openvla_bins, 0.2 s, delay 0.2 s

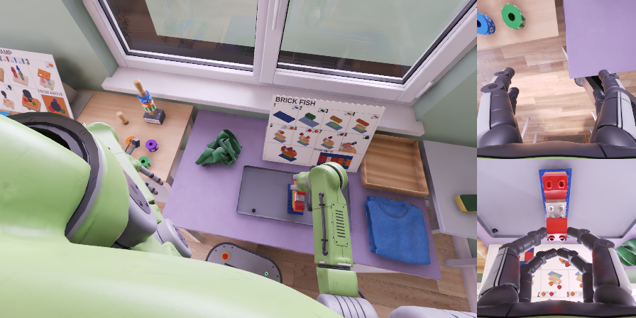R 241 96 813, 4 17 98, -99 -11 6, 26, tips 19 -20 147, 18 22 147, -18 6 142, -18 -6 142. L -344 72 747, 0 47 89, 94 31 -16, 126, tips 18 74 147, 18 -74 147, -18 -74 147, -18 74 147. Base. Camera 891, 0 -46 -89

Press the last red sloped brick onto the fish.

128 128 128 129 128 128 21 128 128 128 128 128 128 128 128 129 128 128 128 128 128 128 128 128 128 255 128 128 128 128 128 128 128 128 128 128 128 128 128 128 128
